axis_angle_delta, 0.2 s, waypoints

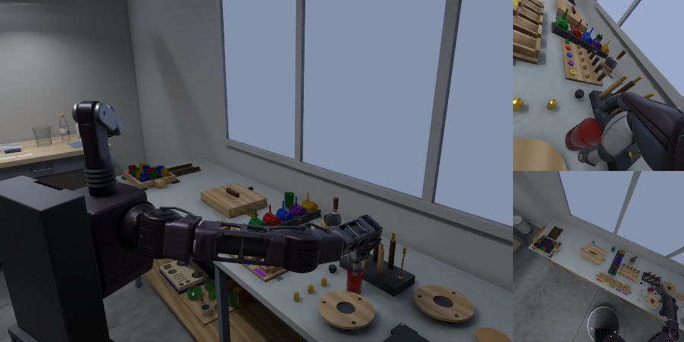R 550 -459 96, 0 0 -100, 91 42 0, 59, tips 13 3 105, 20 75 106, 6 75 105, -8 34 56, -18 33 50. Base. Camera -434 -757 732, 79 52 -31, 54 -84 -2

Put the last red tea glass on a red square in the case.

position: 0.0 -0.1 -0.1; rotation: -0.79 -0.53 -0.31 0.1; gripper: 5.9; thumb: 0.0 0.0 0.0; index: 0.0 0.0 0.0; middle: 0.0 0.1 0.0; ring: 0.0 0.0 -0.1; little: 0.0 0.0 0.0
base: 0.0 0.0 0.0
